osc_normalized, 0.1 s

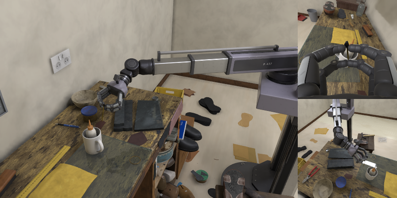R 770 627 192, 12 91 -41, 98 -3 22, 3, tips 18 -10 131, 18 9 131, -18 6 130, -18 -6 129. Camera 244 1402 822, 32 -78 -54, -93 -38 0

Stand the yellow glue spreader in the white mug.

[0.049, 0.056, 0.050, 0.063, 0.091, -0.020, 1.00, 0.000, 0.000, 0.000, 0.000, 0.000, 0.000, 0.000, 0.000, 0.000, 0.000, 0.000, 0.000]
